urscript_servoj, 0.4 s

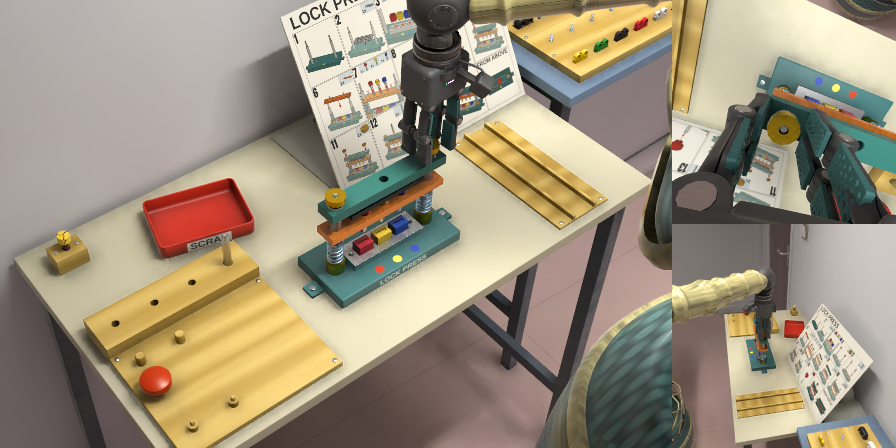R joints 116 54 65 111 103 82 -132, 695 -264 180, 0 0 -100, -8 100 0, 37. Torso joints 577. Base. Camera -97 509 1117, 56 -43 -71, -61 -79 0
servoj([2.0204, 0.9343, 1.1330, 1.9290, 1.7967, 1.4229, -2.3009])
rq_move(171)
set_torso([0.577])
set_base([0.000, 0.000, 0.0000])

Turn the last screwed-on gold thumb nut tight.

servoj([2.0124, 0.9366, 1.1422, 1.9310, 1.7896, 1.4264, -2.5513])
set_base([0.000, 0.000, -0.0002])
